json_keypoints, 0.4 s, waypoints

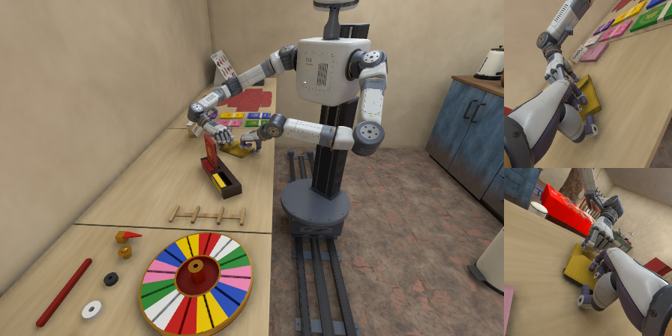R 550 -159 10, -9 37 -92, -21 90 38, 19, tips 17 23 106, 17 70 108, 6 44 74, -10 40 66, -21 39 60. L 500 -56 6, 6 -24 -97, -22 94 -25, 12, tips 18 -28 106, 17 -67 108, 7 -44 75, -9 -40 66, -21 -39 59. Base. Camera 1094 689 525, -53 -65 -54, -76 65 -4
{"right": {"points": [560.5, -203.7, 120.8, 553.9, -176.2, 2.7, 545.9, -141.4, 17.5], "thumb": [16.7, 23.3, 106.4], "index": [16.8, 70.3, 107.7], "middle": [6.4, 43.6, 74.3], "ring": [-9.6, 40.4, 65.9], "little": [-21.5, 39.0, 59.7]}, "left": {"points": [492.5, -26.8, 121.9, 496.1, -40.4, 1.6, 503.1, -70.9, 9.6], "thumb": [17.6, -27.9, 106.5], "index": [17.3, -66.8, 107.6], "middle": [6.5, -43.5, 74.7], "ring": [-9.4, -40.2, 66.0], "little": [-21.1, -38.8, 59.4]}, "base": [0.0, 0.0, 0.000]}

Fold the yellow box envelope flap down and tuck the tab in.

{"right": {"points": [558.3, -196.6, 118.9, 551.9, -169.3, 0.7, 543.9, -134.5, 15.5], "thumb": [16.7, 23.3, 106.6], "index": [16.7, 70.1, 107.6], "middle": [6.4, 43.6, 74.0], "ring": [-9.6, 40.5, 65.6], "little": [-21.2, 39.1, 59.5]}, "left": {"points": [492.1, -26.0, 120.0, 494.8, -39.2, -0.3, 501.4, -69.5, 7.5], "thumb": [17.6, -28.0, 106.5], "index": [17.3, -66.5, 108.9], "middle": [6.5, -43.5, 74.8], "ring": [-9.4, -40.1, 65.9], "little": [-20.9, -38.8, 59.5]}, "base": [0.3, 0.2, 0.000]}
